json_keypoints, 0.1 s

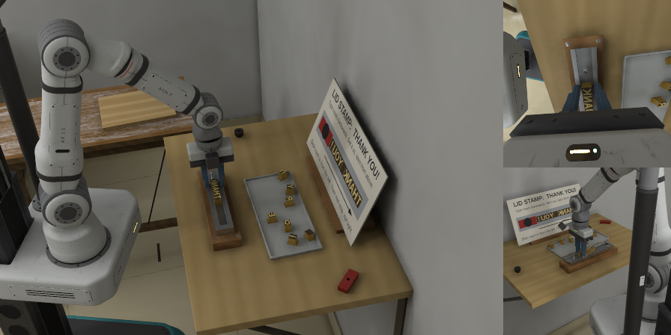R 390 167 63, 0 0 -100, 95 32 0, 28. Camera 725 -1154 1242, -13 75 -64, 99 13 -5
{"arm": {"points": [389.4, 167.4, 182.7, 366.8, 159.7, 62.7, 412.5, 175.1, 62.8]}}

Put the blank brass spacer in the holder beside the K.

{"arm": {"points": [389.4, 167.6, 191.5, 366.9, 159.8, 71.5, 412.6, 175.1, 71.6]}}
